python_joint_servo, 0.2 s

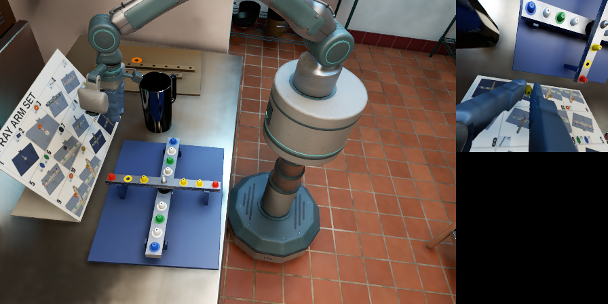R joints -28 48 71 10 58 21, 632 355 1059, -1 16 -99, -2 99 16, 13. Torso joints 280. Base. Camera 262 1022 1777, 3 -65 -76, -98 -15 10
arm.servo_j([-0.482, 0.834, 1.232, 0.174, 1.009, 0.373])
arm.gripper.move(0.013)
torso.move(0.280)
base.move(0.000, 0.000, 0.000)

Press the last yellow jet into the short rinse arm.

arm.servo_j([-0.558, 0.835, 1.204, 0.178, 1.028, 0.425])
arm.gripper.move(0.009)
